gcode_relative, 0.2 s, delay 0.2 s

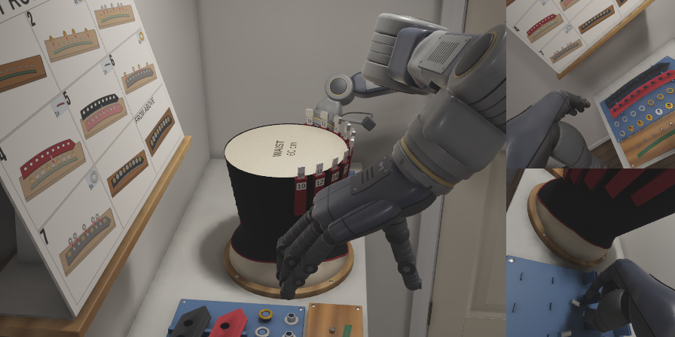R 523 -358 45, 16 -7 -98, 50 86 2, 5, tips 15 33 124, 16 61 125, 6 44 74, -10 40 66, -21 39 59. L 430 392 363, 0 0 -100, -100 0 0, 96, tips 15 12 123, 21 -106 124, 4 -106 125, -13 -107 122, -28 -104 102. Base. Camera 445 861 728, 14 -87 -46, -99 -14 -5

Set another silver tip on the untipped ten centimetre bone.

T1 G91 G1 X0.1 Y0.9 Z-13.7 A0.0 B0.0 C0.7 S4.6
